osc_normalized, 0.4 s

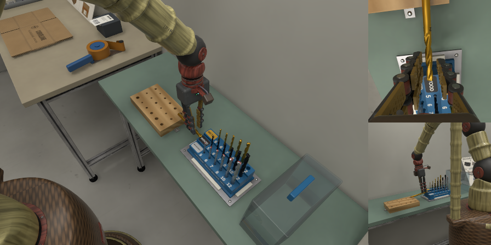R 594 179 945, 2 -13 -99, 99 16 0, 23. Camera 360 -275 1576, 25 59 -77, 92 -40 -1

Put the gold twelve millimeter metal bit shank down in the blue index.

[0.003, -0.012, -0.110, 0.000, 0.000, 0.000, 0.65]
